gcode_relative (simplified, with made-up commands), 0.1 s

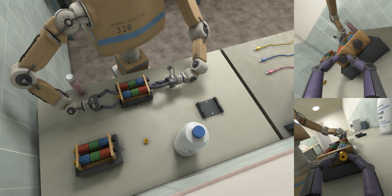R 273 -243 74, 26 96 0, 89 -24 -39, 18, tips 0 -17 146, 0 18 147. L 324 -51 74, -26 -97 0, -66 18 -73, 16, tips 0 17 146, 0 -16 146. Base. Camera 704 -331 882, -37 24 -90, 55 84 0

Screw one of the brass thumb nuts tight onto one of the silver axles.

T1 G91 G1 X0.3 Y0.4 Z-0.4 A1.2 B4.4 C0.1 S4.0
T2 G91 G1 X0.0 Y0.0 Z0.0 A0.0 B0.0 C0.0 S1.5
